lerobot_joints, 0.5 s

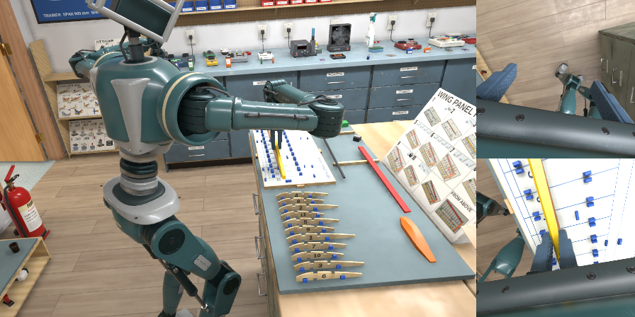R joints 80 46 -88 115 -98 89 21, 402 -167 85, 0 0 -100, 74 -67 0, 11. L joints 91 93 -79 115 -86 101 -134, 332 445 193, 0 1 -100, 40 -92 -1, 110. Torso joints 426. Base. Camera -388 -870 637, 57 66 -49, 73 -68 -6
{"right_j1.pos": 80.4, "right_j2.pos": 46.1, "right_j3.pos": -87.6, "right_j4.pos": 115.1, "right_j5.pos": -98.0, "right_j6.pos": 88.8, "right_j7.pos": 21.0, "right_grip.pos": 10, "left_j1.pos": 90.8, "left_j2.pos": 93.0, "left_j3.pos": -79.2, "left_j4.pos": 115.5, "left_j5.pos": -85.5, "left_j6.pos": 100.7, "left_j7.pos": -133.8, "left_grip.pos": 100, "t1.pos": 425.8, "forward.pos": 0.0, "left.pos": 0.0, "turn_left.pos": 0.0}

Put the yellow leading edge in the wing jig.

{"right_j1.pos": 78.6, "right_j2.pos": 29.6, "right_j3.pos": -88.6, "right_j4.pos": 104.8, "right_j5.pos": -100.9, "right_j6.pos": 88.1, "right_j7.pos": 25.5, "right_grip.pos": 0, "left_j1.pos": 90.8, "left_j2.pos": 93.0, "left_j3.pos": -79.1, "left_j4.pos": 115.5, "left_j5.pos": -85.5, "left_j6.pos": 100.7, "left_j7.pos": -133.7, "left_grip.pos": 100, "t1.pos": 425.8, "forward.pos": -0.1, "left.pos": 0.1, "turn_left.pos": 0.0}
